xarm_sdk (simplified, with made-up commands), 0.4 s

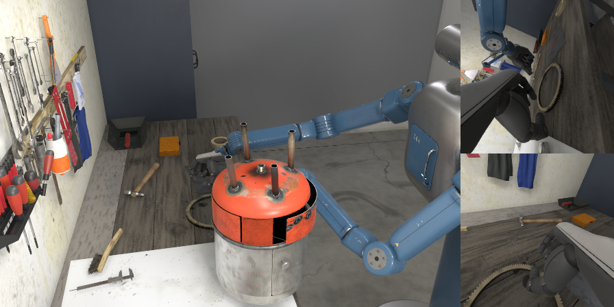R 932 -519 97, 35 27 -90, 65 -76 2, 24, tips 23 35 154, 24 98 157, 9 62 105, -14 57 94, -30 55 85. L 718 -294 95, 58 11 -81, -52 81 -26, 24, tips 24 -35 155, 24 -98 156, 9 -62 105, -14 -57 94, -30 -55 85. Camera 966 1281 1218, -9 -88 -47, -99 11 -3
right.set_servo_cartesian([932.2, -519.3, 96.6, 178.5, -26.3, 41.2])
right.set_gripper_position(147)
right.move_thumb(23.2, 35.1, 154.4)
right.move_index(23.9, 98.5, 156.7)
right.move_middle(8.7, 61.7, 105.4)
right.move_ring(-14.1, 56.7, 93.8)
right.move_little(-29.9, 55.0, 84.8)
left.set_servo_cartesian([718.3, -294.1, 94.7, -162.0, 31.7, -137.9])
left.set_gripper_position(149)
left.move_thumb(23.9, -34.9, 154.6)
left.move_index(23.7, -98.4, 156.4)
left.move_middle(9.1, -61.8, 105.0)
left.move_ring(-14.1, -56.9, 93.5)
left.move_little(-30.0, -55.1, 84.7)

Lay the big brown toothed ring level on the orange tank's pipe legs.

right.set_servo_cartesian([948.6, -527.3, 56.9, 178.1, -26.5, 41.0])
right.move_thumb(23.2, 35.2, 154.4)
right.move_index(23.9, 98.6, 156.8)
right.move_middle(8.7, 61.7, 104.9)
right.move_ring(-14.9, 56.9, 93.9)
right.move_little(-30.0, 55.1, 85.1)
left.set_servo_cartesian([777.8, -325.1, 56.9, -170.5, 31.7, -135.6])
left.move_thumb(24.1, -35.2, 154.4)
left.move_index(23.3, -97.6, 156.6)
left.move_ring(-14.2, -57.0, 93.2)
left.move_little(-30.0, -55.1, 85.1)
